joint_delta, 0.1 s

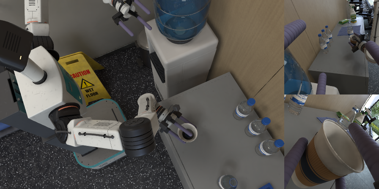R joints 133 35 14 131 -9 140 20, 525 -468 999, 42 -90 -9, -9 -15 98, 82. L joints 141 55 49 120 45 -28 81, 554 4 1255, 24 -97 -7, -97 -24 -1, 116. Torso joints 700. Camera 353 -619 2083, 6 37 -93, 89 -44 -12

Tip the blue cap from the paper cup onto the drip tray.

R483454547530481533548499
